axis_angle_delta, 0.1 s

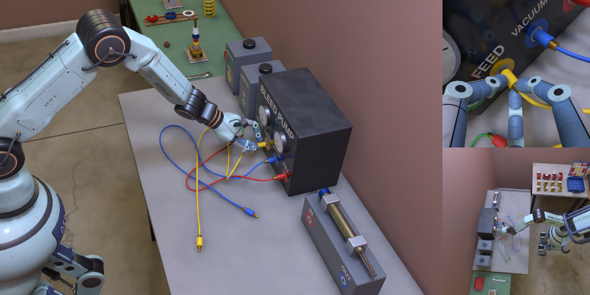R 653 131 912, 76 -12 -64, -64 -35 -69, 9, tips 0 -20 146, 8 4 145, -8 3 145. Base. Camera 363 -894 1931, 13 70 -70, 99 -17 1

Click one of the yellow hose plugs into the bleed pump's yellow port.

position: 0.9 0.2 0.0; rotation: -0.55 -0.80 0.25 0.1; gripper: 0.0; index: -0.9 -0.4 -0.5; middle: 0.7 -0.3 -0.3
